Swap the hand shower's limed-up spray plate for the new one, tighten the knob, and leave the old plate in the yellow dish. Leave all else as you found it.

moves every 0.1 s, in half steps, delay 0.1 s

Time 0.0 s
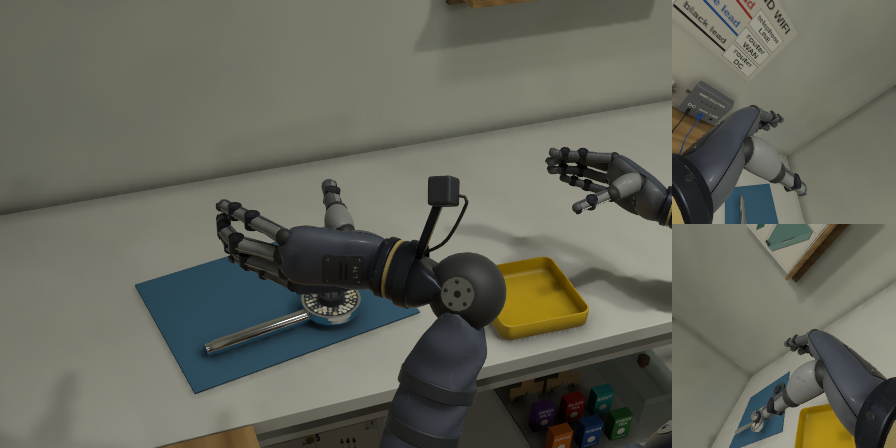C536 R581681532401504489489489599096t515488623i521606624m504606625r487607622l472604602e703717506 L483634450455502589589503545096t515512623i521394624m504394625r487393622l472396602e511703380

hold
R500494500 L500494500
R500482500e500482500 L500482500e500482500
R500466500e501464498 L500466500e501466498
R501452498e500454500 L501452498e500454500
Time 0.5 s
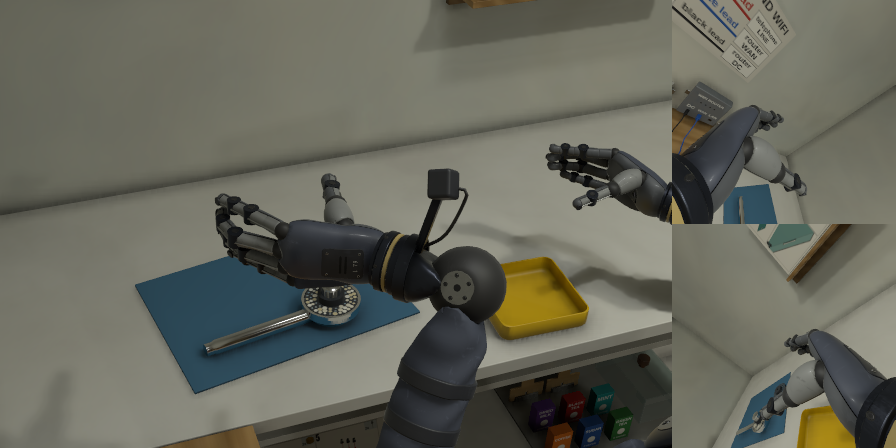C536 R581678532401504489489489599096t515488623i521606624m504606625r487607622l472604602e703716506 L483631450455502589589503545096t515512623i521394624m504394625r487393622l472396602e511702381

R501446498e499452506 L501446498e494448506
R500450500e499456506 L500450500e494452506
R499462502e500460500 L499460502e500460500
R500462500e501460498 L500460500e501460498
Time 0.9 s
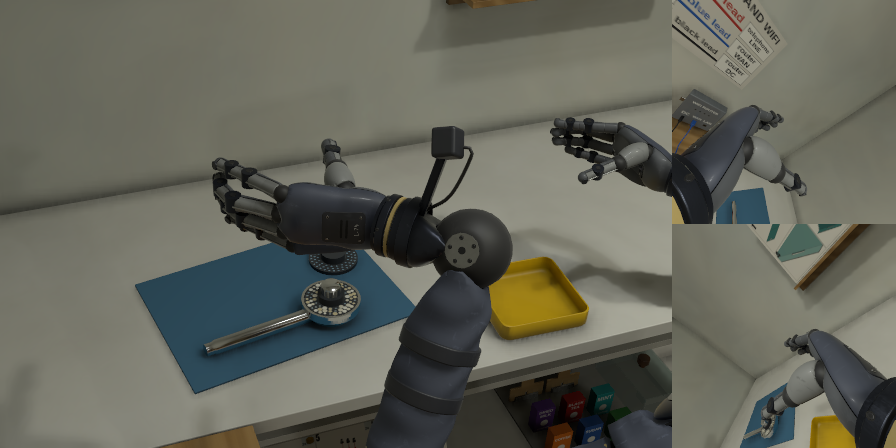C536 R581666532401504489489489599096t515488623i521606624m504606625r487607622l472604602e703704507 L483620450455502589589503545096t515512623i521394624m504394625r487393622l472396602e510689381

R501462498e502460497 L501462498e502462497
R501472498e502466492 L501474498e507472492
L500490500
hold
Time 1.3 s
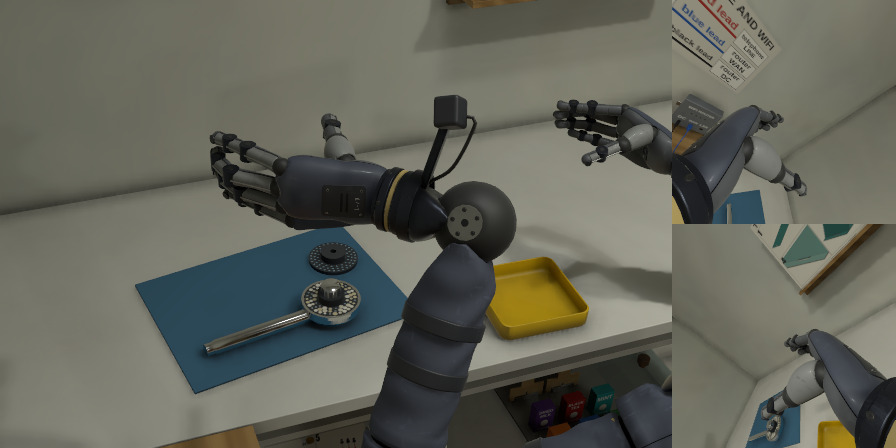C536 R581661531401504489488489599096t515488623i521606624m504606625r487607622l472604602e703698506 L483614450455502589589503545096t515512623i521394624m504394625r487393622l472396602e511684381

R499500502
hold
hold
B502500501
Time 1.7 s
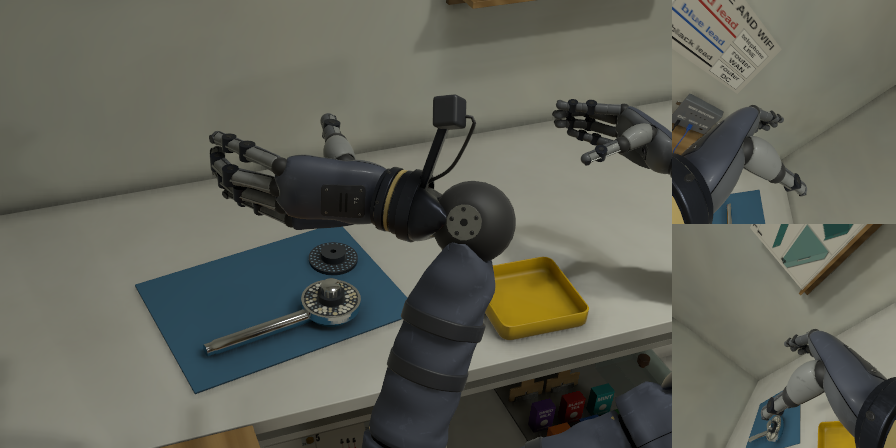C536 R581661532401504489489489599096t515488623i521606624m504606625r487607622l472604602e703697506 L483614450455502589589503545096t515512623i521394624m504394625r487393622l472396602e511684380

B509500507
B522500518
B536501530
L491504506 B547502539
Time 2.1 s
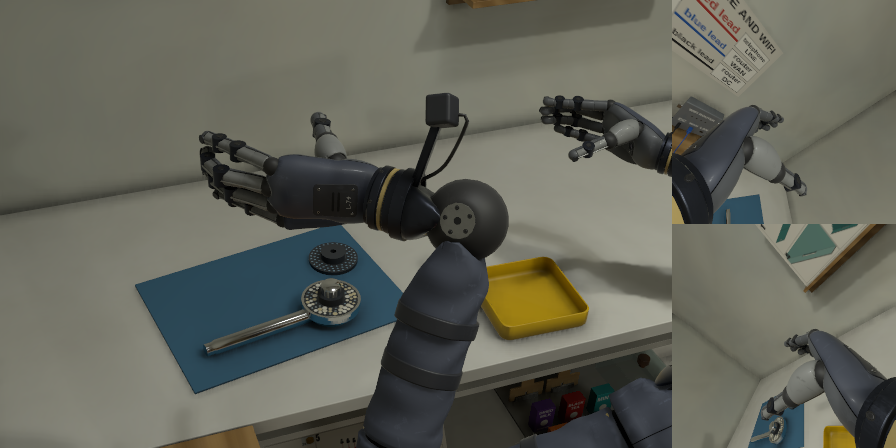C536 R571660535401504484484489598096t515488623i521606624m504606625r487607622l472604602e693697516 L477613448451502587587503549096t515512623i521394624m504394625r487393622l472396602e507684381

R492504504 L492504504 B555502544
B560503547
B562503550
R498500499 B560503548
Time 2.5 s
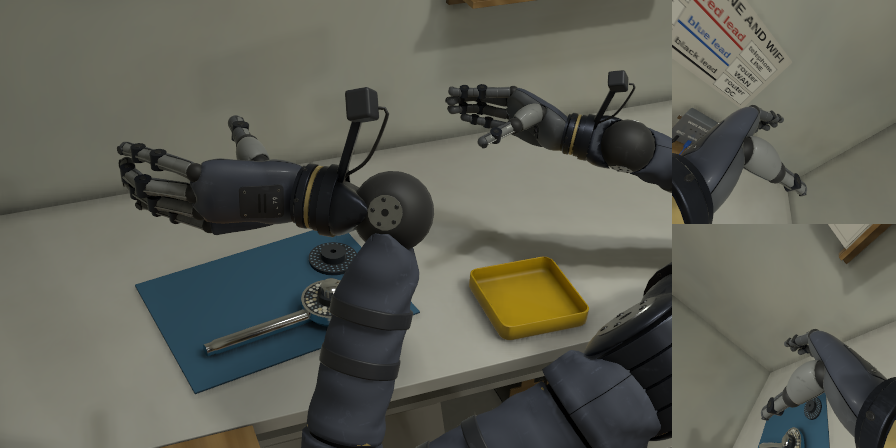C536 R536661544405504470470489595096t515488623i521606624m504606625r487607622l472604602e661697542 L455614444439502579579503561096t515512623i521394624m504394625r487393622l472396602e496684382

B554502542
B546502536
B534501527
B521501516
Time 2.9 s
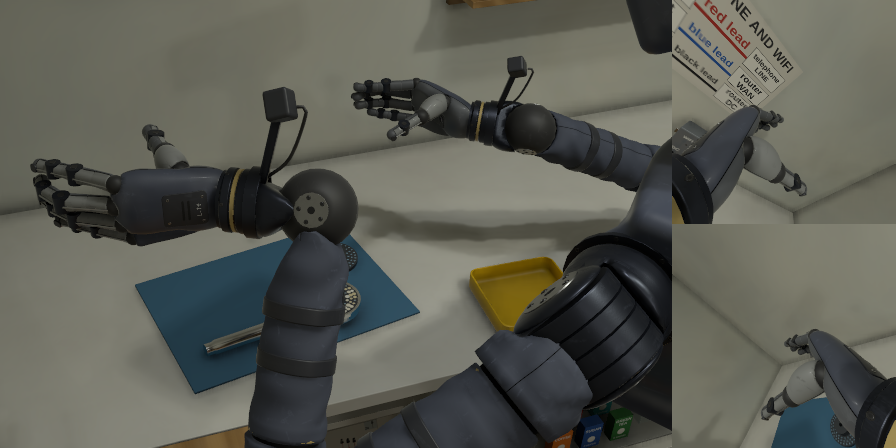C536 R508661547409504460460489591096t515488623i521606624m504606625r487607622l472604602e633697559 L439614440430502572572503569096t515512623i521394624m504394625r487393622l472396602e487684382

R509496498 L507496499
hold
hold
hold
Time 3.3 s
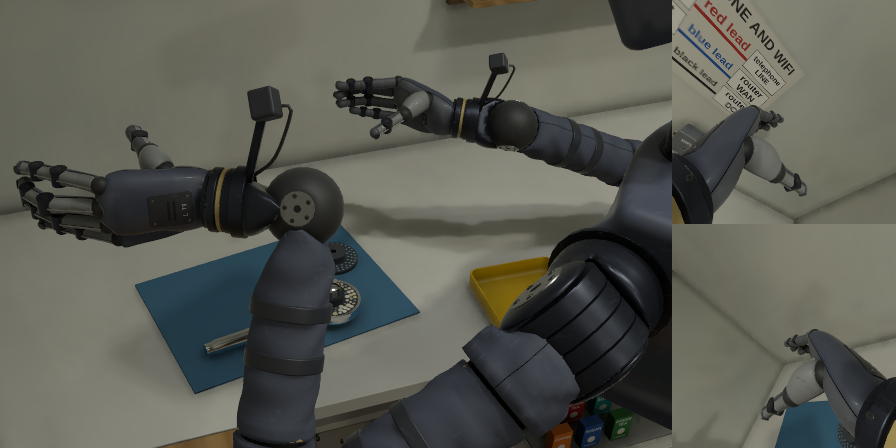C536 R507661547409504459459489591096t515488623i521606624m504606625r487607622l472604602e631697560 L438614439430502571571503570096t515512623i521394624m504394625r487393622l472396602e486683382

hold
hold
hold
hold
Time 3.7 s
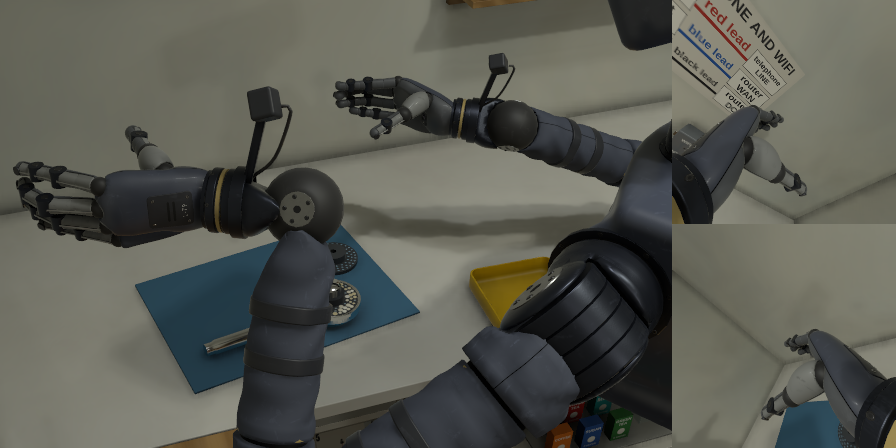C536 R506661547409504459459489591096t515488623i521606624m504606625r487607622l472604602e631697560 L438614439430502571571503570096t515512623i521394624m504394625r487393622l472396602e486683382

hold
hold
hold
Rr500497501
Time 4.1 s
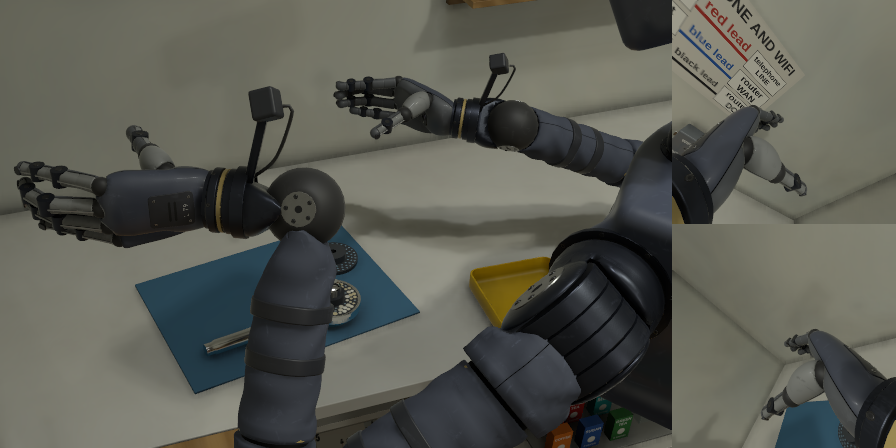C536 R506661547409504459459489591096t515488623i521606624m504606625r487607622l472604602e631697560 L438614439430502571571503570096t515512623i521394624m504394625r487393622l472396602e486683382

Ri501500500m501500500r500476499l501488505
Ri502500500m502500500r501442481l504457504
Ri502500500r502441455l507438480
Rr502465451l505452456
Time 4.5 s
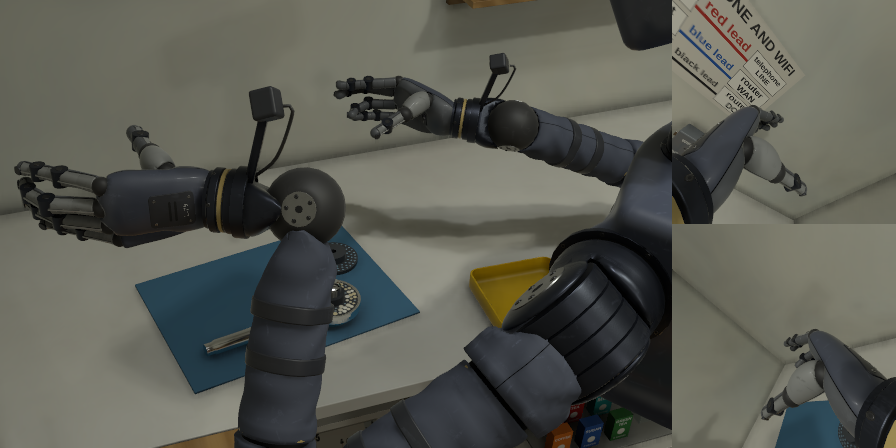C536 R506661547409504459459489591096t515488623i523605624m506606625r489549601l476558604e631697560 L438614439430502571571503570096t515512623i521394624m504394625r487393622l472396602e486683382

Rr501491469l502480458
Rl501498479
hold
R499502499503498497500t500505501i500491501m500494500r501500496l501501496 L501506504499502501500t500495501i500505501m500506500r500506500l500504502
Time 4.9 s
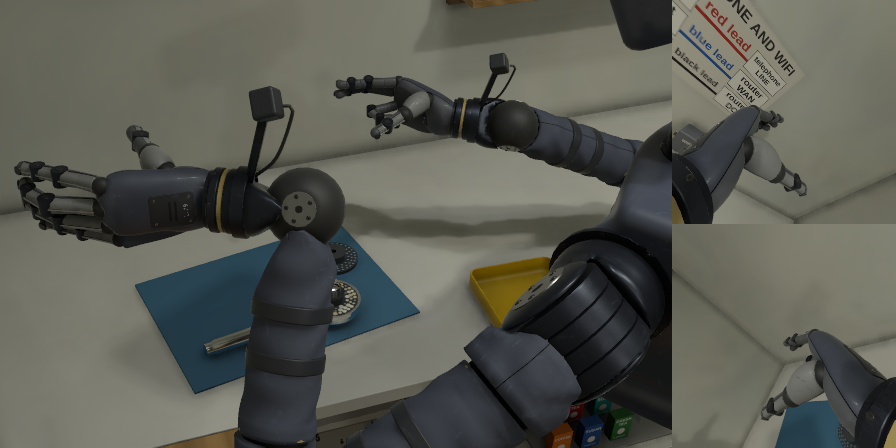C536 R506661547409504459459489591096t515488623i523606624m506606625r490540570l479538563e631697560 L438614439430502571571503570096t515512623i521394624m504394625r487393622l472396602e486683382

R496508490512492492500t500512501i500485501m500488500l500501497 L506520513490510504500t500489501i500512501m500512500r500512500l500509505
R493514483521486487500t500512501i501487500m500488500 L511536525483520505500t500488501i500513501m500512500r500512500
R493516480524484484500t500513500i501489500m500488500 L512546532478524506500t500487500i500511500m500512500r500512500l501506503
R493518480524484484500t500512500i500488500m500488500 L512550535477526507500t500488500i500511500m500512500r500512500l501509503
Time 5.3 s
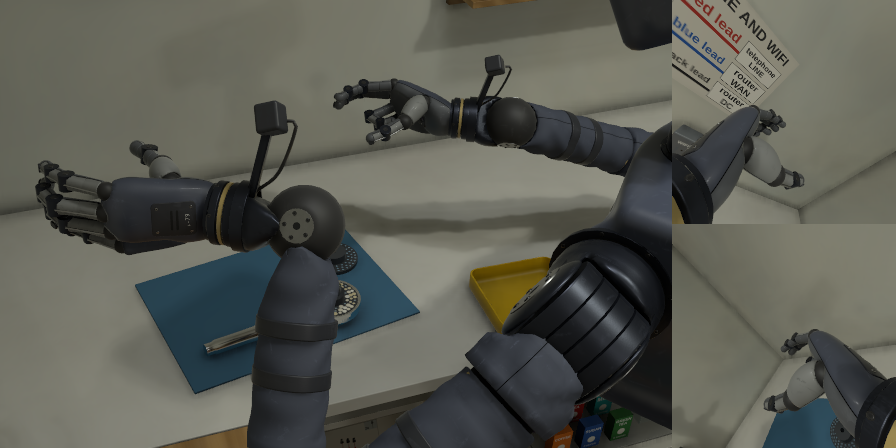C536 R505663545412514454452483586077t515500624i524590625m506594625r490540567l479539560e631693564 L440620443437507577578511562078t515500624i521408626m504406625r488406622l472404607e489686379

R493518480524482484500t500513500i500487500m500488500 L513552536475526508500t500488500i500511500m500512500r500512500l501510502e541520456
R491518481525482486500t500512500i500489500m501488500 L515552535477526510500t500488500i500511500m500512500r500512500l500511501e540512454
R494516481526484485500t500510500i500495500m501490500 L515552535477528507500t500489500i500510500m500511500r500510500l500512500
R493516480525484483500t500503500i500497500m500495500 L513552536477528507500t500491499i500505499m500502499r500505500l500507500
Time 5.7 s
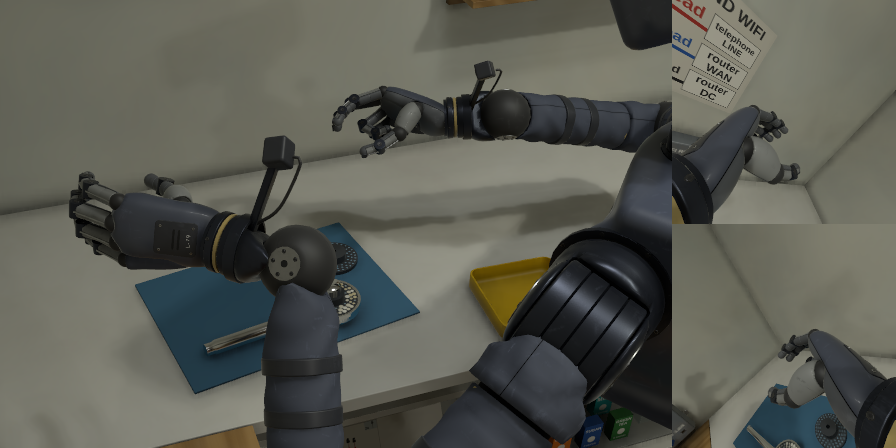C536 R504669540422535447438473574044t515517624i524575625m507577625r490540567l479539560e630680572 L444633453454520587588527540045t515483624i521423626m504423625r488423622l473419609e499691368

R491518478524484484500t500502500i500499500m500497500 L513550536477526507500t500502500i500502500m500501500r500501500l500501500
R491520481524482484500t500505499i500496499m500497499r500500499 L513550536477526507500t500498500i500503500m500501500r500502500l500502500
R493518480525482483500t499500500i500499500m500499500 L512550538477526507500t502476494i500514498m500509499
R493516480525484483500t500501500i500501500 L512552538475528508500t500499500i500501500m500501500
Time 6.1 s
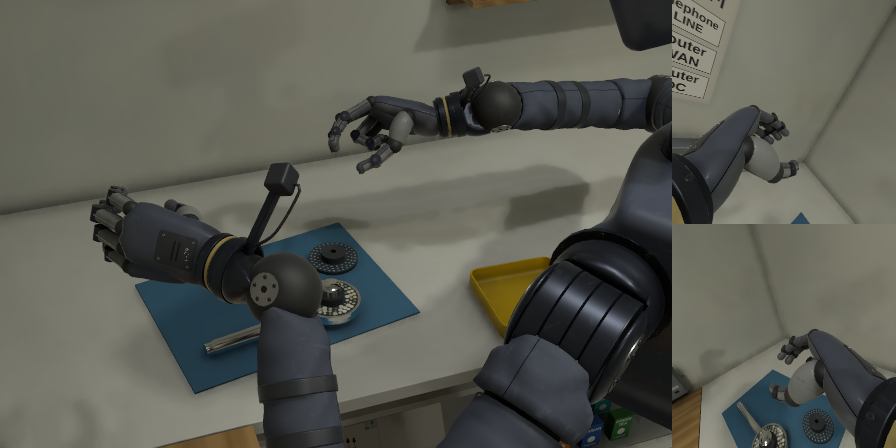C536 R503673535434553446426469560037t515520624i524572625m507573625r490540566l479539560e625671577 L447644461470533590591537517031t516475623i521430625m504427625r488426622l473424609e503689362

R490516477524484484500e471460515 L513552536475528508500t499505501m500500501
R490518477524484484500 L513550536477526507500m500498501
R491518478525482483500 L513550539477526507500e483452478
R491518478525482483500 L515550541475526508500
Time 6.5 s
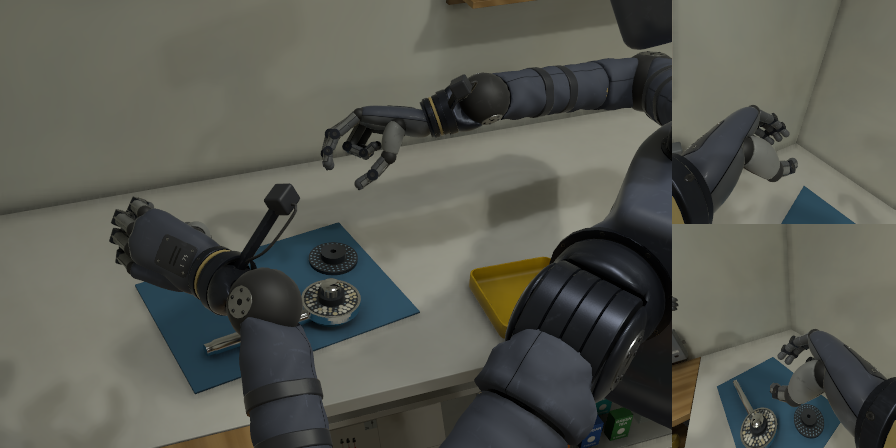C536 R501677531446568450417469547039t515520624i524574625m506574625r490540566l479539560e620665579 L450654468484546587590542495037t515479624i521427625m504427626r488426622l473424609e503684358

R490518477524484484500 L513550539475526508500
R492518475524484484500 L512550538477526507500
R491520478525484486500 L513550536477528507500
R491520478525484486500 L515550538477528507500
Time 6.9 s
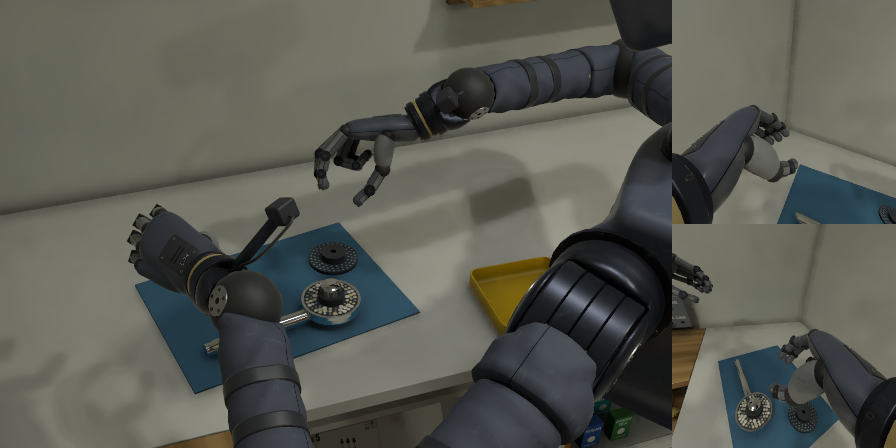C536 R500683526462583459408472528039t515520624i524574625m506574625r490540566l479539560e610659580 L454667477499562579583544466037t515479624i521427625m504427626r488426622l473424609e496672357

R491520478525484483500 L515552538475526508500
R491520478525482483500 L513554536475526508500
R491522478524482484500 L511554533477526507500
R491522478524484484500e454474493 L509556532477526507500
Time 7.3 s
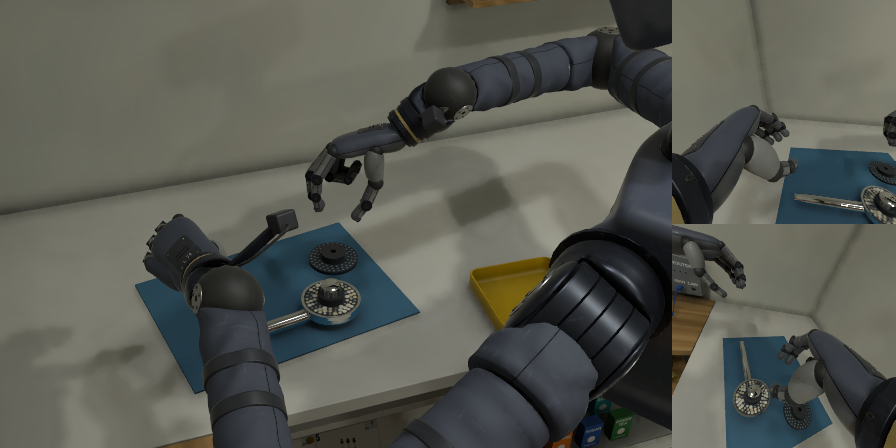C536 R499688522477593471403480512039t515520624i524574625m506574625r490540566l479539560e600655579 L457680484510575565572540443037t515479624i521427625m504427626r488426622l473424609e490671363

R491522478524484484500 L510558529475526508500
R491524481525484486500 L511560528475528508500
R493526480525484486500 L510560526475528508500
R494526481524484484500 L507562523477524507500
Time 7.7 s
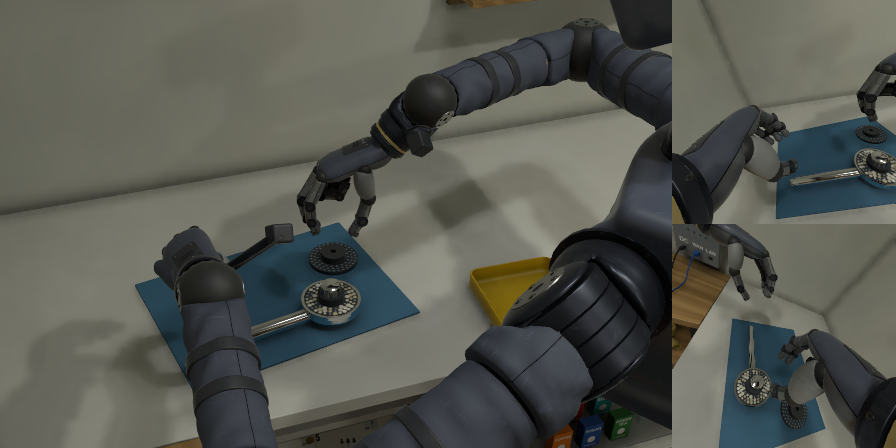C536 R497693518489598485401489499039t515520624i524574625m506574625r490540566l479539560e592651577 L459691489516585550558533426037t515479624i521427625m504427626r488426622l473424609e487673369

R494526481524484484500 L506562522484518506500
R494526484519488488500 L507560520490512504500
R494526484510492494500 L508548515494506502500
R497524487 L505534509
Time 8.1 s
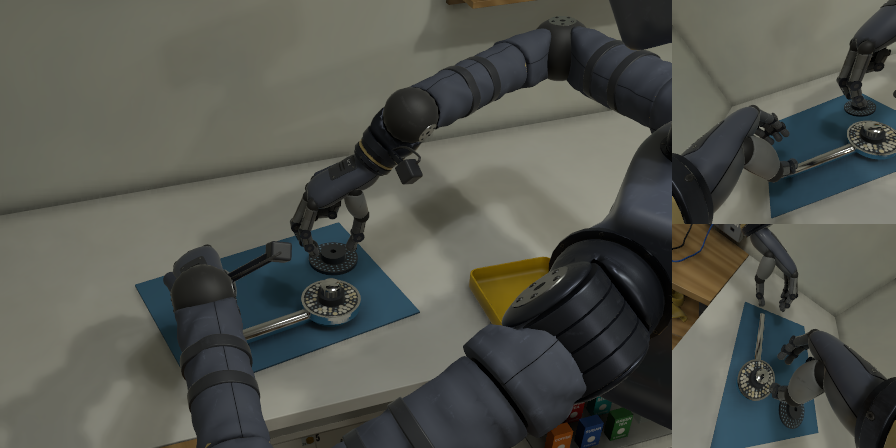C536 R496698515500600499401499488039t515520624i524574625m506574625r490540566l479539560e582649573 L461705493519590538547526416037t515479624i521427625m504427626r488426622l473424609e485677377

R500514494 L504516504
hold
R500500500
hold
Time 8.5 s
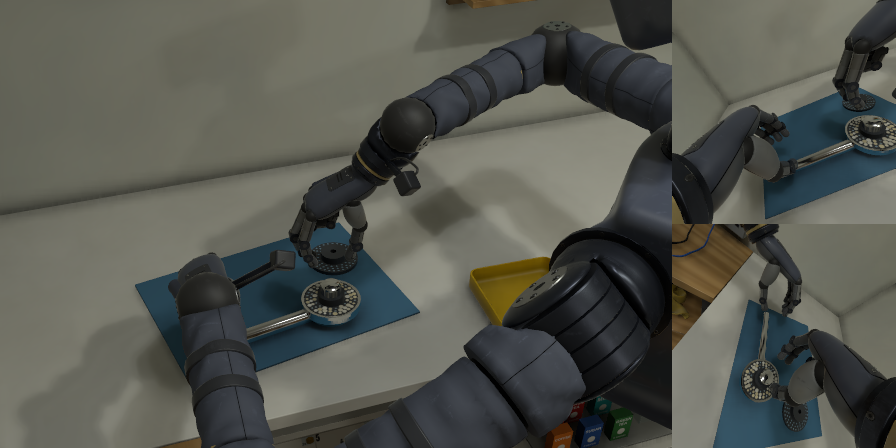C536 R496701514500600500401500487039t515520624i524574625m506574625r490540566l479539560e580650572 L461708494518591538547526416037t515479624i521427625m504427626r488426622l473424609e485679379

L499504499
L497518500
L497530503500502500500
L497538503
L497540500500502500500
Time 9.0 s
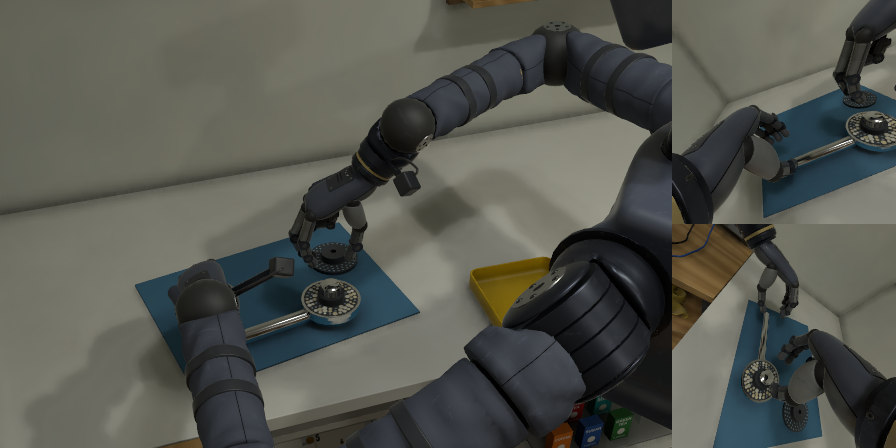C536 R496701514500600500401500487039t515520624i524574625m506574625r490540566l479539560e580650572 L461712494518591538546526415037t515479624i521427625m504427626r488426622l473424609e486681379

L500542500
L500538500
L500532500
L500524500
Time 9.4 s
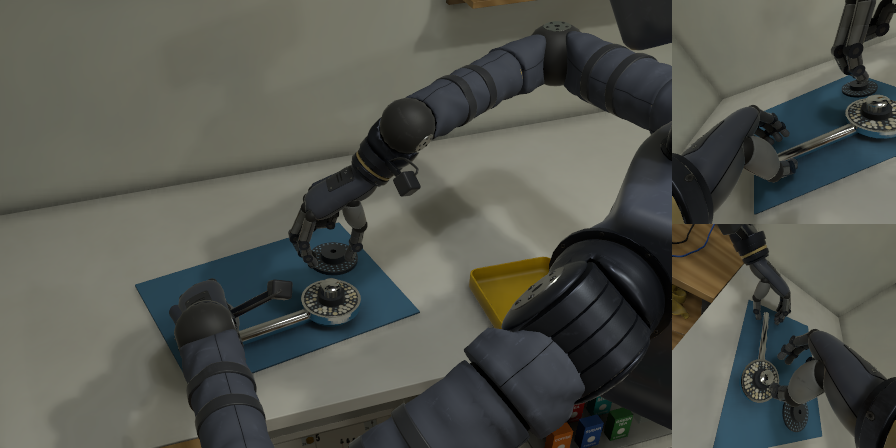C536 R496701514500600500401500487039t515520624i524574625m506574625r490540566l479539560e580650572 L460721494519591538546526415037t515479624i521427625m504427626r488426622l473424609e487684380

L500518500
L500510500
hold
Lt500501500
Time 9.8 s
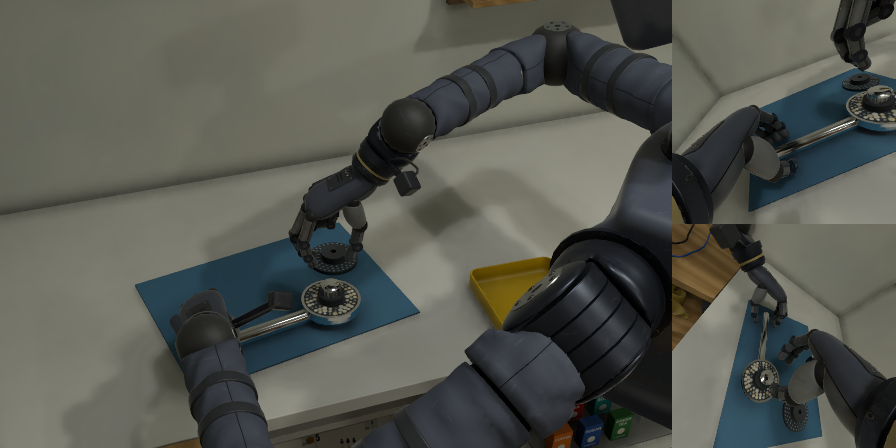C536 R496701514500600500401500487039t515520624i524574625m506574625r490540566l479539560e580650572 L460723494519591538546526415037t515479624i521427625m504427626r488426622l473424609e488685380

hold
hold
R500510500 L501504501t500496500i500505500m500506500r500505500l500505500
R500522497 L501502501
R500528497 Li500505500m500506500r500505500l500505500
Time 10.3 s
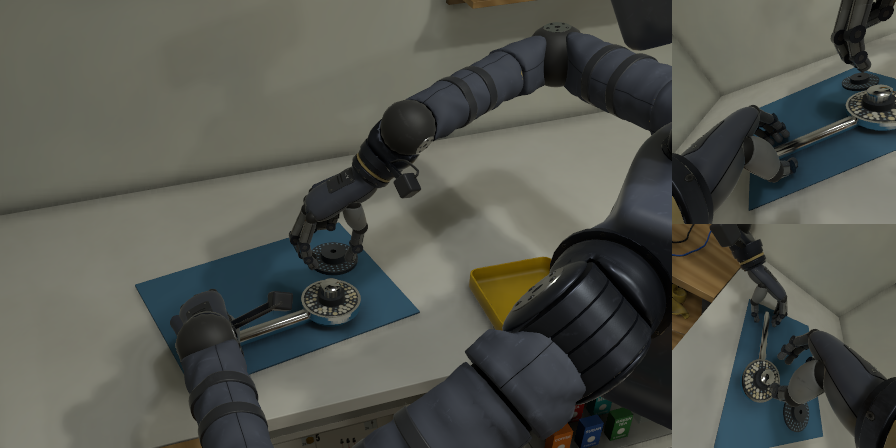C536 R496702514500600500401500487039t515520624i524574625m506574625r490540566l479539560e580651572 L460723494519591538546526415033t515478624i521430625m504430626r488429622l473427609e488685380

R500528500 Lt500496500i500505500m500506500r500505500l500505500
R500528500e497508497 Li500505500m500506500r500505500l500505500
R500528500 Lt499496500i500505500m500506500r500505500l500505500
R500526500 Lt499496500i500506500m500500499r500505500l500505500
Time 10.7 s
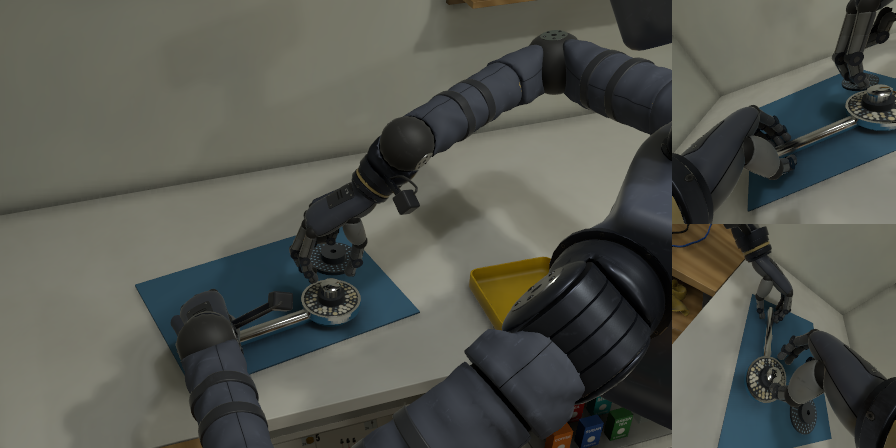C536 R496709514500600500401500487039t515520624i524574625m506574625r490540566l479539560e580654571 L461724494519591538546526415021t516473624i521437626m504437626r488436622l472434609e488685380

R501524499 Lt499496500i500506500m500499499r500505500l500505500
R501520499 Lt500498500i500506500r500505500l500505500
R500516500 Lt501490497i500506498m500505499r500502499l500505500
R500512500 Lt502478492i499511495m500508498r500504499
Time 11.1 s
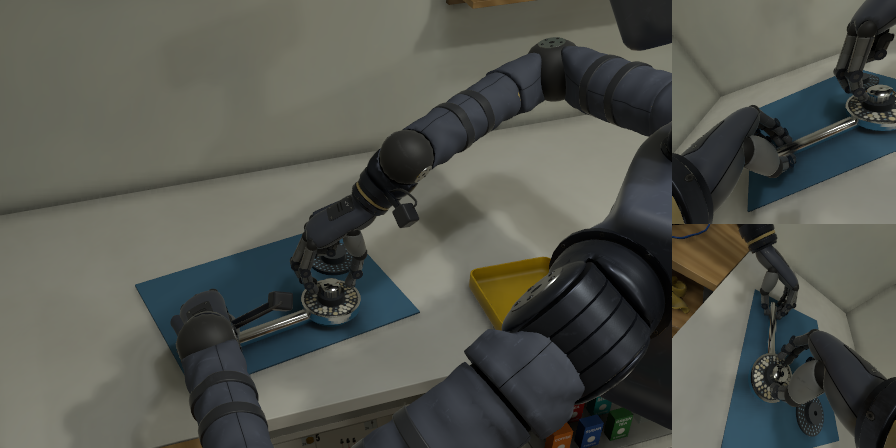C536 R496713513500600500401500487039t515520624i524574625m506574625r490540566l479539560e580656571 L460724495519591538546526415018t515472625i521440626m504437625r487440622l472440609e488685380

R500508500 Lt503469488i499515493m500510497r501505498
R500504500 Lt503471488m500508497
Lt503471488i499516493m501509496l500502500
hold
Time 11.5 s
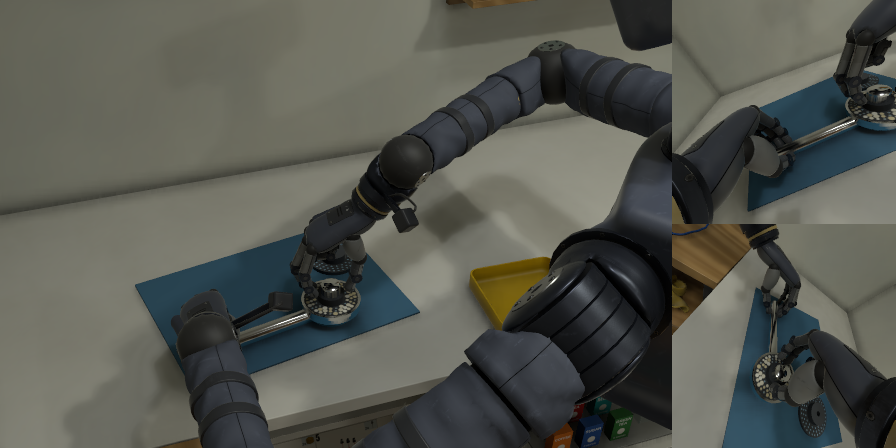C536 R496715513500600500401500487039t515520624i524574625m506574625r490540566l479539560e580658571 L461724494519591538546526415013t515469624i520441625m504439625r488440622l472444609e488685380

Li499516494
Rt500504500i500496500m500496500
Rt500511500i500489500m500489500
R500500500501498499500t500507499i500497500m500497499l500500499
Rt500501500i500498500m500498500l501500500
R499500501500498500500t500501500i500499500m500498500
